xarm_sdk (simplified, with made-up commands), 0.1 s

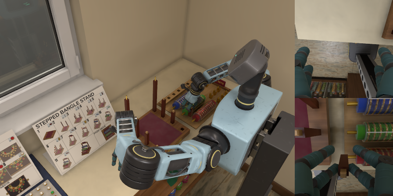R 392 -226 141, 19 -1 -98, -7 -100 0, 30, tips 19 -23 131, 19 23 131, -19 14 129, -19 -15 129. L 367 299 256, 0 0 -100, 0 -100 0, 112, tips 19 66 131, 19 -66 131, -19 -66 131, -19 66 131. Base. Camera -126 751 1174, 48 -57 -66, -76 -65 0
right.set_servo_cartesian([392.1, -226.5, 140.7, 179.9, -10.8, -3.7])
right.set_gripper_position(225)
right.move_thumb(18.6, -22.8, 131.1)
right.move_index(18.6, 22.9, 131.3)
right.move_middle(-18.6, 14.2, 129.4)
right.move_ring(-18.6, -15.1, 129.3)
left.set_servo_cartesian([366.7, 299.4, 256.2, 179.9, 0.1, 0.0])
left.set_gripper_position(850)
left.move_thumb(18.6, 66.1, 131.0)
left.move_index(18.6, -66.2, 131.0)
left.move_middle(-18.6, -66.2, 131.0)
left.move_ring(-18.6, 66.2, 131.0)
base.move(0.0, 0.0, 0.0)

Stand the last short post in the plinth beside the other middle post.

right.set_servo_cartesian([378.8, -182.0, 118.2, 180.0, -10.0, -3.7])
right.set_gripper_position(227)
right.move_thumb(18.6, -23.1, 131.4)
right.move_index(18.6, 23.2, 131.3)
right.move_middle(-18.6, 2.8, 124.6)
right.move_ring(-18.6, -3.7, 124.5)
left.set_servo_cartesian([367.3, 299.6, 256.1, 179.9, 0.1, 0.0])
